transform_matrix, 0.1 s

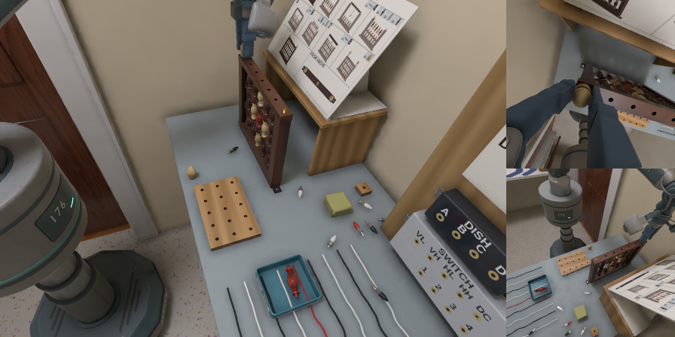R 633 398 292, -1 -1 -100, 34 -94 0, 26. Camera 591 -421 690, 6 67 -74, 100 -6 4
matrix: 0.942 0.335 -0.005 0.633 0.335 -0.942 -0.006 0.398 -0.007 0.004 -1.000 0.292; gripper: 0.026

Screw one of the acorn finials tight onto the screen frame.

matrix: 0.983 0.184 -0.007 0.631 0.184 -0.983 -0.007 0.398 -0.008 0.005 -1.000 0.292; gripper: 0.000
